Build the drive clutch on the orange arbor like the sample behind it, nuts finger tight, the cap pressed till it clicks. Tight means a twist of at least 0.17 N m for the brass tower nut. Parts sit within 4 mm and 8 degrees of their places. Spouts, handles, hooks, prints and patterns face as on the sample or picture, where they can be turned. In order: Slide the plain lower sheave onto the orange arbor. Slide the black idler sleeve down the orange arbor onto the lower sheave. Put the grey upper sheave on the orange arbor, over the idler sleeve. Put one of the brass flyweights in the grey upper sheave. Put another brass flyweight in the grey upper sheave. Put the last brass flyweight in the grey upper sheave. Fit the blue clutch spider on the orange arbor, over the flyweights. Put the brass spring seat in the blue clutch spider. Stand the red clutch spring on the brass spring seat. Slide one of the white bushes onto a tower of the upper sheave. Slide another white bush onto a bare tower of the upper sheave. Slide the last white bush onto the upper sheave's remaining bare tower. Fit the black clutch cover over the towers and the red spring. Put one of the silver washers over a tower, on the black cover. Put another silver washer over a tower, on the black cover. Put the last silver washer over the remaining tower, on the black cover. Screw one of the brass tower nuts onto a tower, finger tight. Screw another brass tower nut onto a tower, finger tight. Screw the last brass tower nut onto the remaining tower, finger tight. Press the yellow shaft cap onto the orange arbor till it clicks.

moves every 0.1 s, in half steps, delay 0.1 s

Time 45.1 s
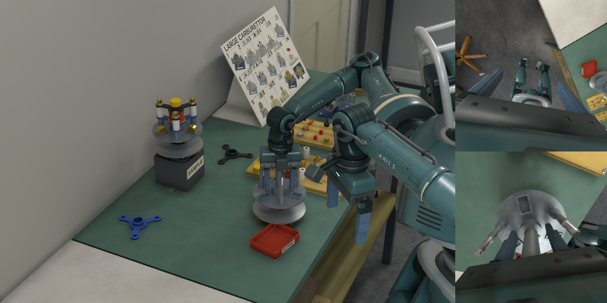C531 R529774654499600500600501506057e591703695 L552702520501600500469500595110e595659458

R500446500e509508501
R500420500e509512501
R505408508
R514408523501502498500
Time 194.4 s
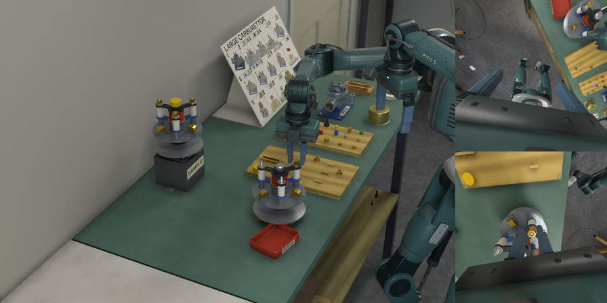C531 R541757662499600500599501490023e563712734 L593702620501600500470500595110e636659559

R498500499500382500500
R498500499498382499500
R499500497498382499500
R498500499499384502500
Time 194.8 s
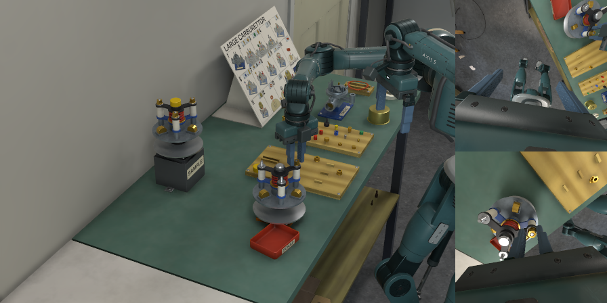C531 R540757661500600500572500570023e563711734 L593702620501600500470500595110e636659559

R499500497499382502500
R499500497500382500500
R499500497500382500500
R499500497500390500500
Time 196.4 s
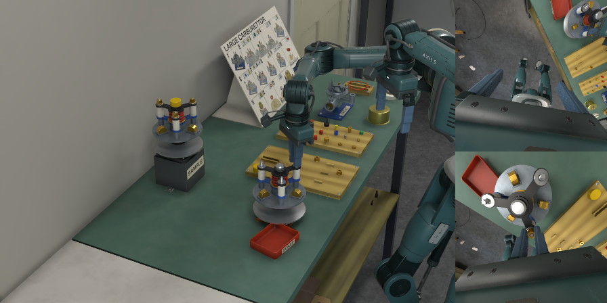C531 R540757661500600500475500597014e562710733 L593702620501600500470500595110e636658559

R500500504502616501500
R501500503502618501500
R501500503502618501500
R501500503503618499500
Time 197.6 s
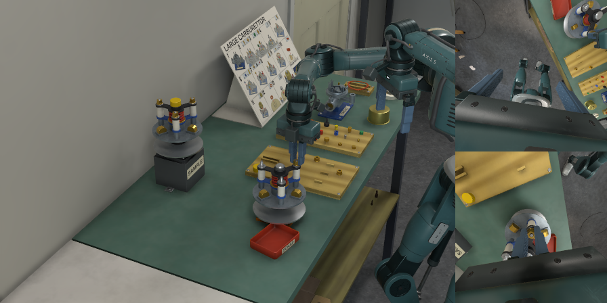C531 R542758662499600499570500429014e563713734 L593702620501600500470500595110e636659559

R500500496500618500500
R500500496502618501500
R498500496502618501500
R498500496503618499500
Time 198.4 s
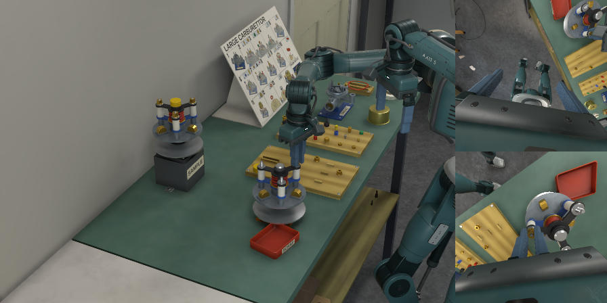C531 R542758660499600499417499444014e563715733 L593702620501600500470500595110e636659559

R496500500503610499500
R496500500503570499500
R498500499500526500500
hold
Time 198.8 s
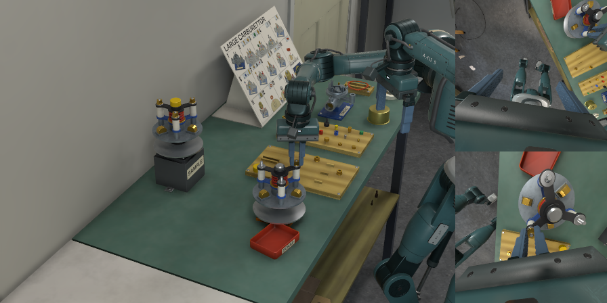C531 R541758660500600499400500504014e563716732 L593702620501600500470500595110e636659559

hold
R500500500502500501510
R500500500502500501509
hold
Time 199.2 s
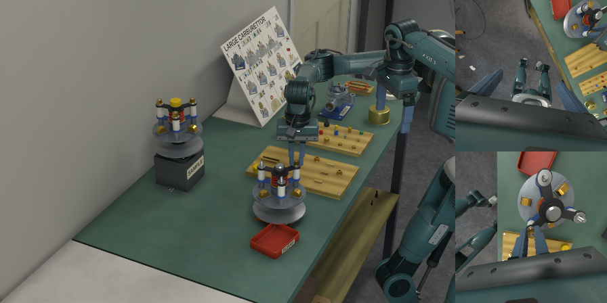C531 R541758660499600499400499505022e563716732 L593702620501600500470500595110e636659559

hold
R500500500500492500500
R500500500500450500500
R503500499500408500500
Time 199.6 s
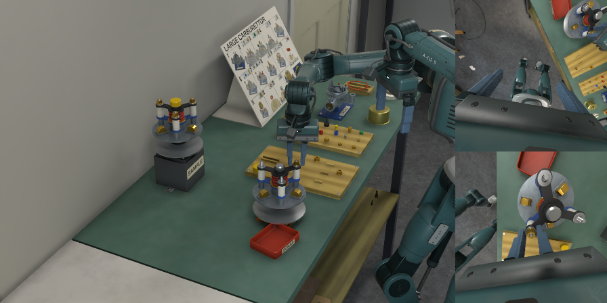C531 R541758660499600500400499498023e563716732 L593702620501600500470500595110e636659559

R503500502500388500500
R503500502500382500500
R503500502500382500500
R502500504500382500500
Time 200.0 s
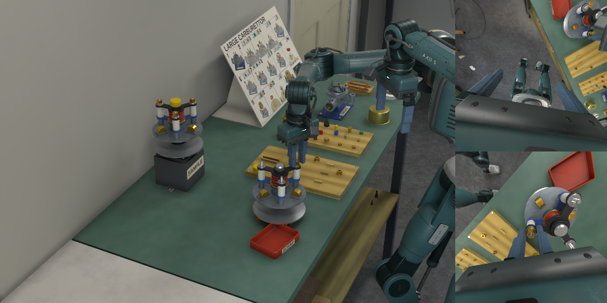C531 R542758660499600500434499425023e563715732 L593702620501600500470500595110e636659559

R501500506500382500500
R500500504500382500500
R501500503500384500500
R499500502498384499500
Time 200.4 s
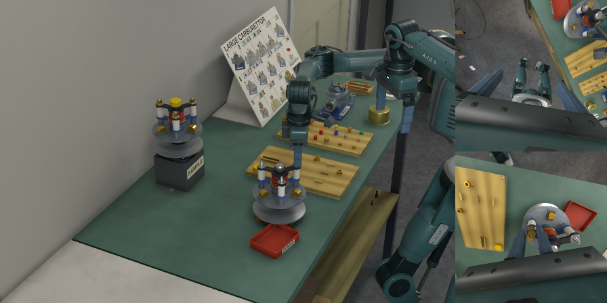C531 R542758661499600500515500401023e563714733 L593702620501600500470500595110e636659559

R498500503498382499500
R498500503499382502500
R498500503499382502500
R496500502500382500500
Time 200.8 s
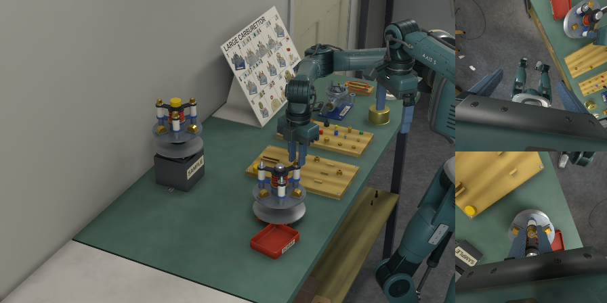C531 R541758662499600500585501448023e563713734 L593702620501600500470500595110e636659559

R496500500500382500500
R497500498500382500500
R497500498500382500500e500490500
R497500498500382500500
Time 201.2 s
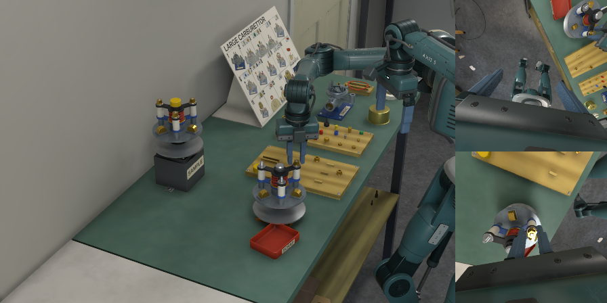C531 R541758662500600500595500532023e563711734 L593702620501600500470500595110e636659559

R497500498499382502500
R497500498500382500500
R498498496500382500500
R500500496500382500500
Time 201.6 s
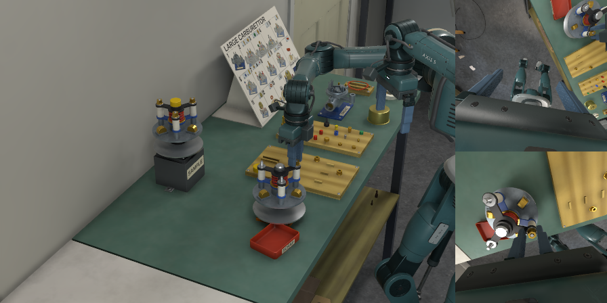C531 R540758661499600500537500593023e562710733 L593702620501600500470500595110e636659559

R500500496500382500500
R499500497500392500500
R501500498500432500500
R500500500500474500500
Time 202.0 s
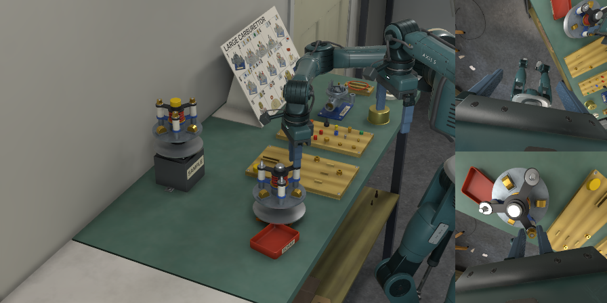C531 R540758661499600500458500591023e562710733 L593702620501600500470500595110e636659559

R500500500
hold
R500500500500500500485
hold
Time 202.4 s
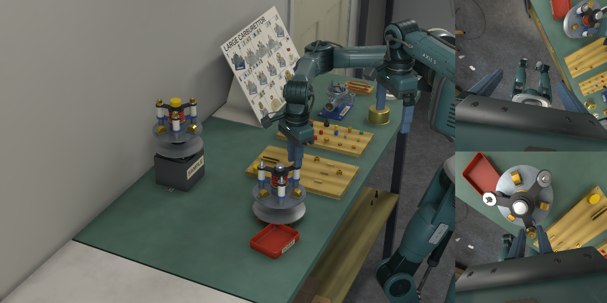C531 R540757661499600500454500589022e562710733 L593702620501600500470500595110e636659559

hold
hold
R500500500500510500500
R499500502500550500500
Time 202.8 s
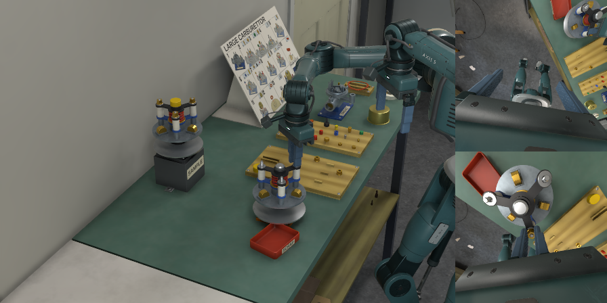C531 R540757661499600500454500589014e562710733 L593702620501600500470500595110e636659559

R500500504500592500500
R500500504500612500500
R500500504500616500500
R500500504500618500500
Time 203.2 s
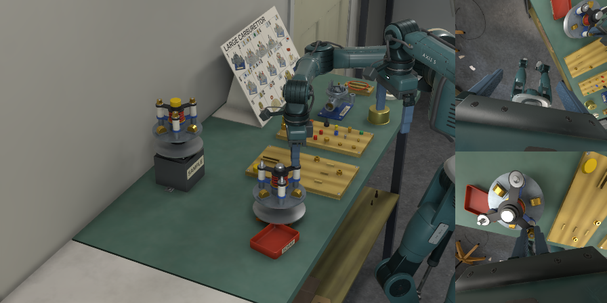C531 R540758661500600499519501598014e563711734 L593702620501600500470500595110e636659559

R502500504502618501500
R502500504502618501500
R503500502503618499500
R503502502503618499500e500498500
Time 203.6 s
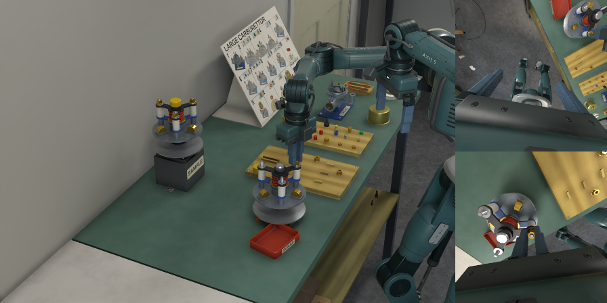C531 R541758662500600499587501549014e563712735 L593702620501600500470500595110e636659559

R504502500503618499500
R504502500503618499500
R503502499503618499500
R504502498502618501500
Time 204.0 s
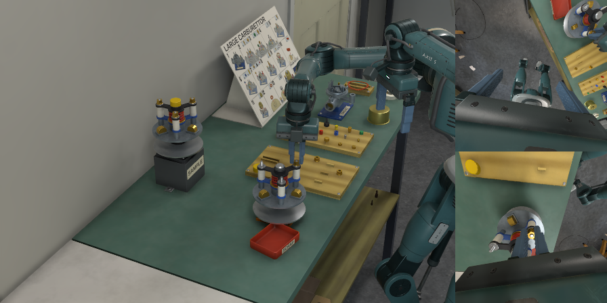C531 R541758662500600499594500465014e563712735 L593702621500600500470500595110e636658559

R502502497500618500500
R500500496500618500500
R499500494502620501500
R499502494502618501500
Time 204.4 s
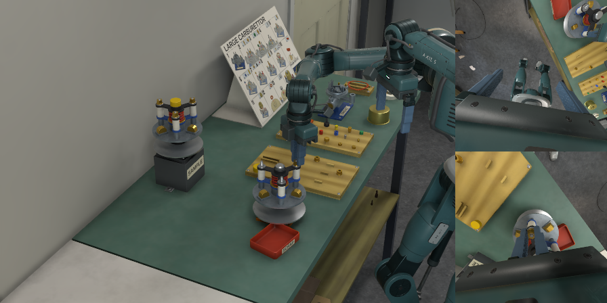C531 R542758661500600499533499406014e563714734 L593702620501600500470500595110e636659559

R499502494502618501500
R496502495503618499500
R496502495503618499500
R495502497502618501500
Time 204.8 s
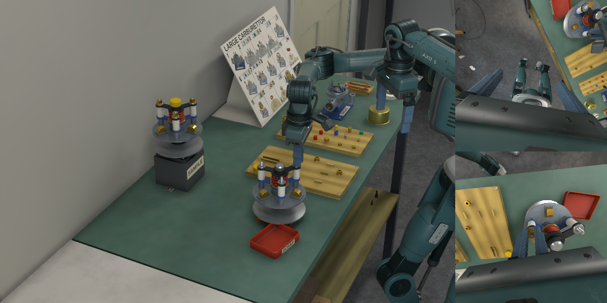C531 R542758660500600499449499414014e563715733 L593702621500600500470500595110e636658559

R495502497502618501500
R494502499503618499500
R494502499503610499500
R496502500500570500500e498496496
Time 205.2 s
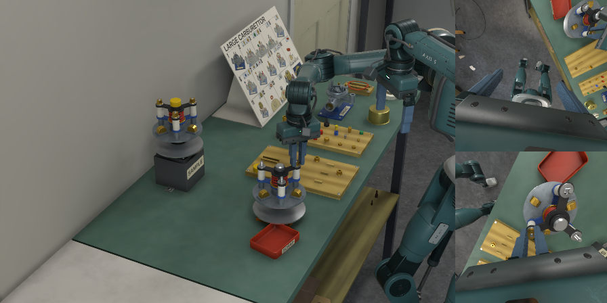C531 R541758660500600499401500484014e563717731 L593702620500600500470500595110e636658559

R498502499500526500500
R498500499
hold
R498500499502500501510
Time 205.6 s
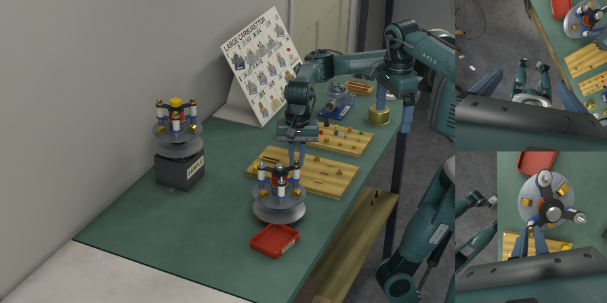C531 R541758660500600499400500505014e563716732 L593702620501600500470500595110e636659559

R498502499502498501509
R500502500500498500500
hold
R502498501500492500500
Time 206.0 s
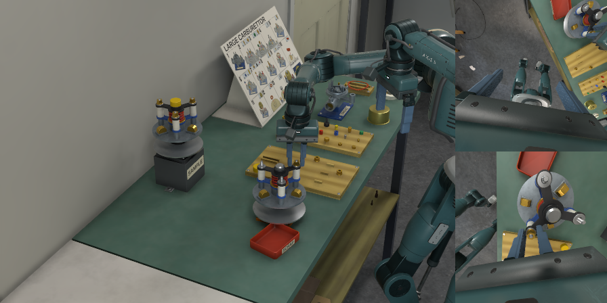C531 R541758660499600500400500504023e563716731 L593702620501600500470500595110e636659559

R503500499500454500500
R504500500500412500500
R503500502500392500500
R503500502499388502500
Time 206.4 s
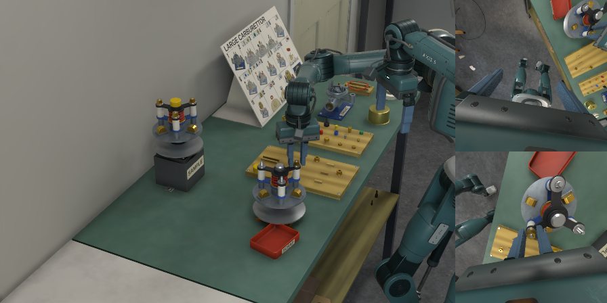C531 R541758660500600500408500462023e563715732 L593702620501600500470500595110e636659559

R503500502499386502500
R502500504500386500500
R501500506500388500500
R501500506500388500500
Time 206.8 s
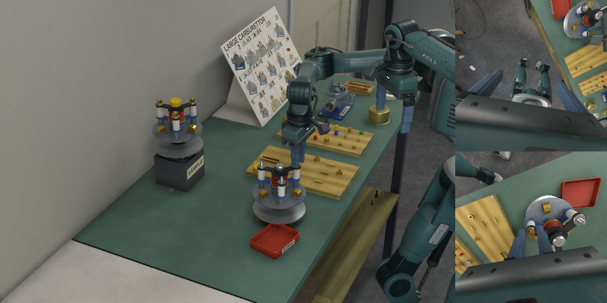C531 R542758660499600500467500406023e563714733 L593702620501600500470500595110e636659559

R501500506500388500500
R500500504500386500500
R498500503500386500500
R498500503500388500500
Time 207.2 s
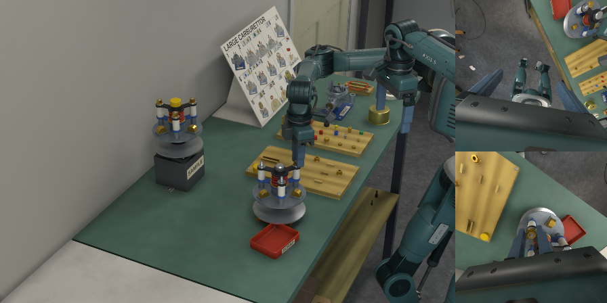C531 R542758662499600500548500412023e563713734 L593702620501600500470500595110e636659559

R496500502500388500500
R496500502499386502500
R494500501498386499500
R494500501500388500500
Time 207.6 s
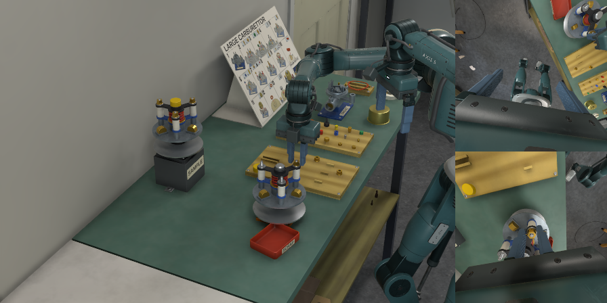C531 R541758662499600500597501477023e563712735 L593702620501600500470500595110e636659559

R496500500500388500500
R497500498500386500500
R495500497500386500500
R495500497500396500500
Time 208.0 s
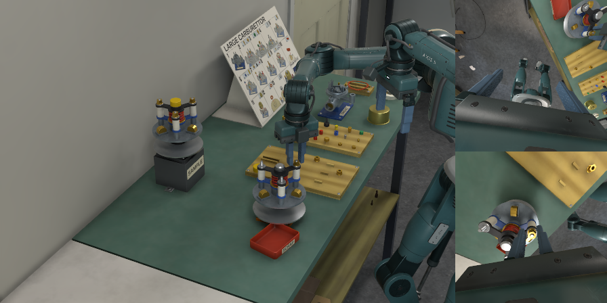C531 R540758662499600500582500557023e563711734 L593702620501600500470500595110e636659559

R498500499500434500500
hold
R500500500500496500500
hold
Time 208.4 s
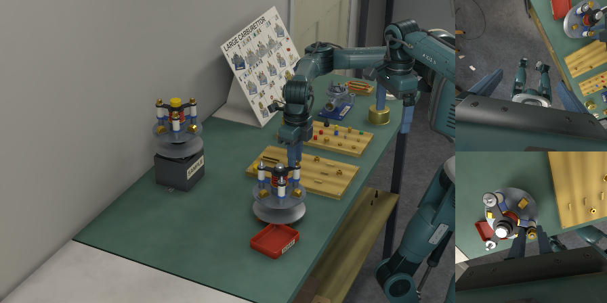C531 R540758662499600500554500584023e563711734 L593702620501600500470500595110e636659559

hold
R500498500500500500485
hold
hold
hold
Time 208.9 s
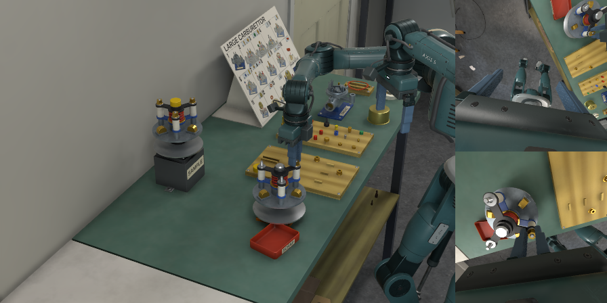C531 R540758662500600500553500585014e563711734 L593702621501600500470500595110e636659559

R500500500500508500500
R500500500500548500500
R502502501500592500500
R503502502500614500500e501500506
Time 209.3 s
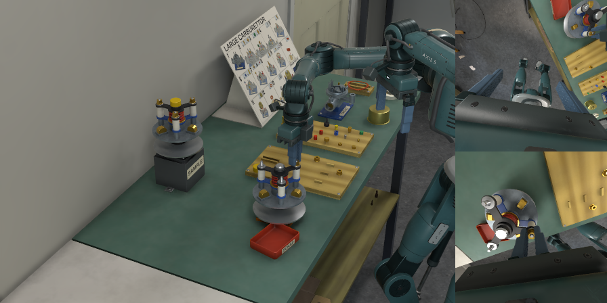C531 R540758662500600500572500570014e563712734 L593702621501600500470500595110e636659559

R504502500499618502500
R504502500502618501500
R503500499502616501500
R504502498502616501500
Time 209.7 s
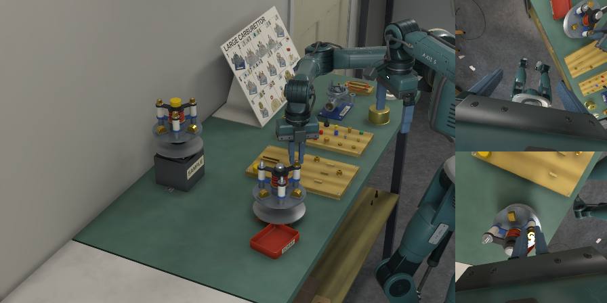C531 R541758662500600500600500490014e563712735 L593702621500600500470500595110e636659559

R504502498500618500500
R502502497500618500500
R500502496502618501500
R501502494502616501500
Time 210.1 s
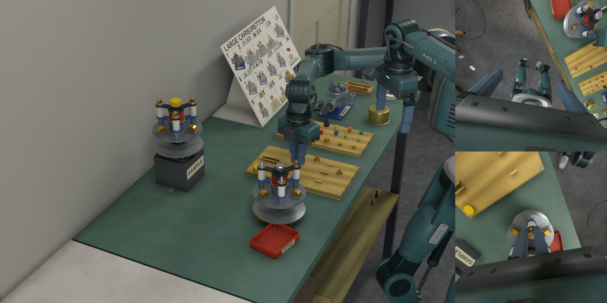C531 R542758662500600499557499418014e563713734 L593702621501600500470500595110e636659559

R499502494502610501500
R498502496502570501500
R497502501502528501500
R496502502
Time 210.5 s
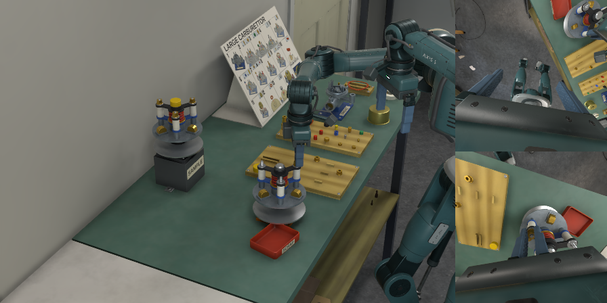C531 R543758661500600499500499400014e563714733 L593702620500600500470500595110e636659559

hold
R496502502502508501500
R494502501502532501500
R496502500502556501500
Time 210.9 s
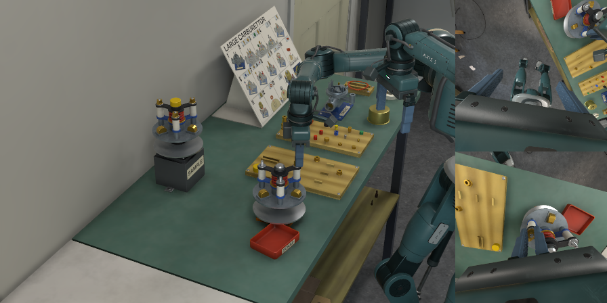C531 R543758660500600499495499400014e563714733 L593702620500600500470500595110e636659559

R494502501502546501500
hold
R494504506
hold
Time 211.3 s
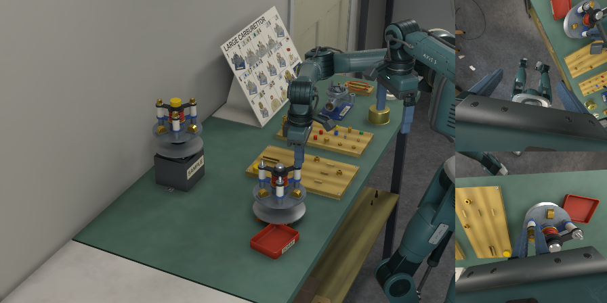C531 R543758660500600499472499404014e563715732 L593702620500600500470500595110e636659559

R494504506502502501500
R493504507502490501500
R495504509502478501500
R496504507502482501500
hold
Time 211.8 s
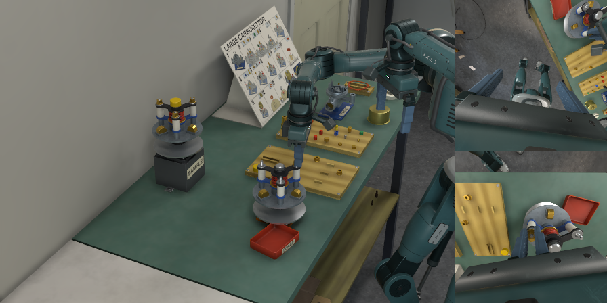C531 R542758661499600499481499402014e563715733 L593702621500600500470500595110e636659559

R497502501
R497502501500498500500
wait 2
R498502499500498500515
hold
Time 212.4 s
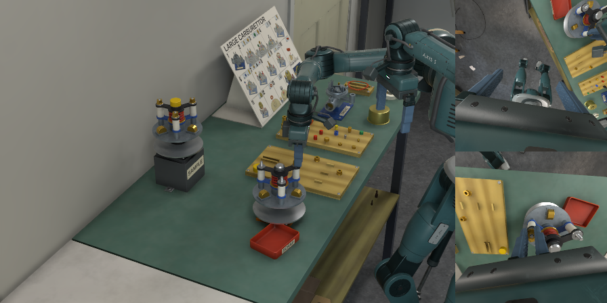C531 R542758661499600499482499402014e563715734 L593702621500600500470500595110e636659559

hold
hold
R502496501
R503480502501496498500
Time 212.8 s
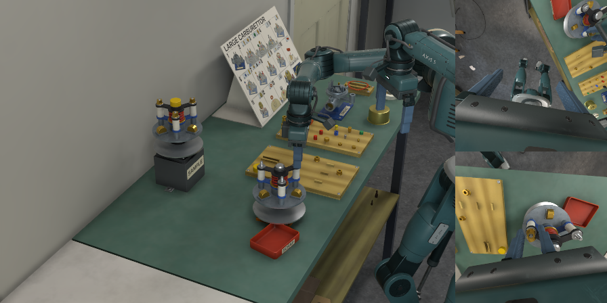C531 R542758661499600499483499401029e563715733 L593702620501600500470500595110e636659559

R505462508500490500500
R520462524500468500500
R539478543500446500500
R549510554500432500500
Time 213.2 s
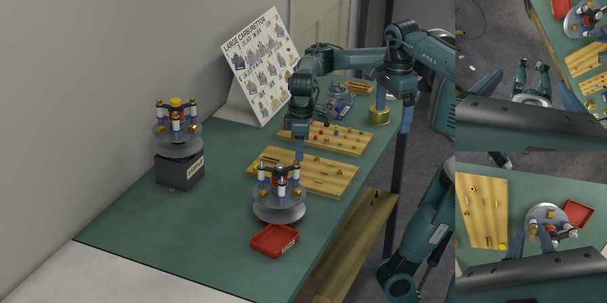C531 R545751664500600499500499400029e564712739 L593702620501600500470500595110e636659559

R551542558500428500500
R553558559500426500500
R553560559501426498500e532516567
R551560558501426498500
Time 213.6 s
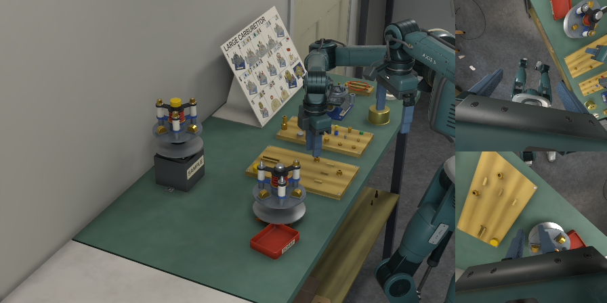C531 R556760677499600499551500414029e570716753 L593702620501600500470500595110e636659559

R551560558500426500500
R551560558500426500500
R551560558500426500500
R552558556500428500500
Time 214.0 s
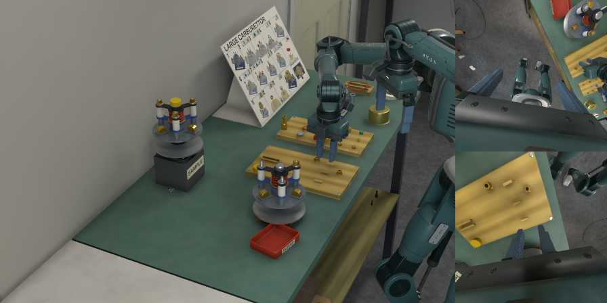C531 R568773689499600500589500454029e579719766 L593702620501600500470500595110e636659559

R547554553500432500500
R538542542500446500500
R525528527500462500500
R513514513500480500500
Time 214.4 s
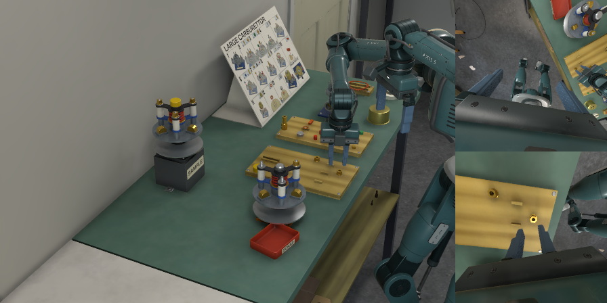C531 R577784699499600499600501497029e587719775 L593702621501600500470500595110e636659559

hold
hold
hold
R499518502
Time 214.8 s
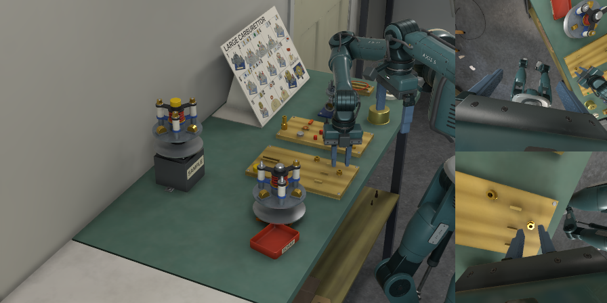C531 R578785700499600499600501503029e588719775 L593702620501600500470500595110e636659559

R499534502501502498500
R499536502
R498528499
R501514498
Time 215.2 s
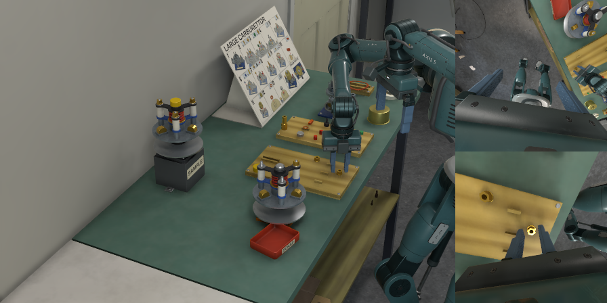C531 R578792701500600500600500502029e587722774 L593702620501600500470500595110e636659559

R500504500
hold
hold
R500500500500500500479
hold
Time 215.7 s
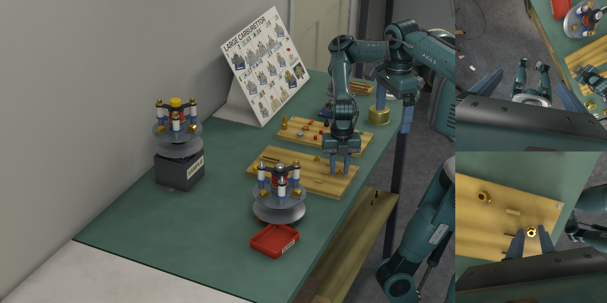C531 R578792700500600500600500502024e587722774 L593702620501600500470500595110e636659559

hold
hold
hold
hold
R498490499500498500500
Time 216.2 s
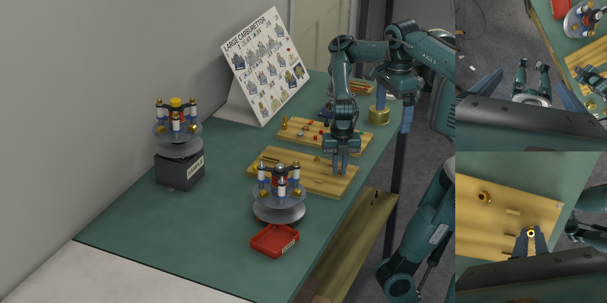C531 R578792700500600500600500502014e587722774 L593702620501600500470500595110e636659559

R497474498500496500500
R483458490500484500500e486482492
R461448476500462500500e471478478
R445446464500446500500
